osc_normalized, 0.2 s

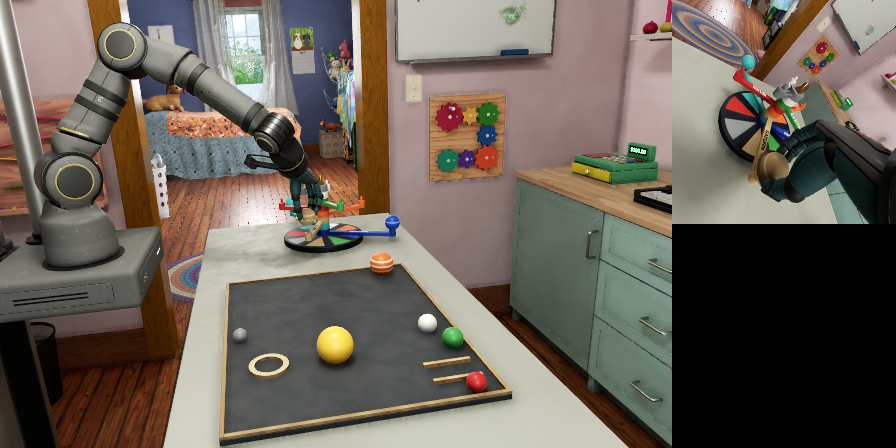R 507 80 114, 0 0 -100, 66 75 0, 33, tips 13 16 105, 18 62 105, 4 60 105. Base. Camera 403 -1028 421, 14 95 -29, 99 -17 -5

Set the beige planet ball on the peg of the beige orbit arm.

[0.000, -0.001, -0.020, 0.000, 0.000, 0.000, 0.56, 0.000, 0.000, 0.000, 0.000, 0.000, 0.000, 0.000, 0.000, 0.000, 0.000, 0.000, 0.000]
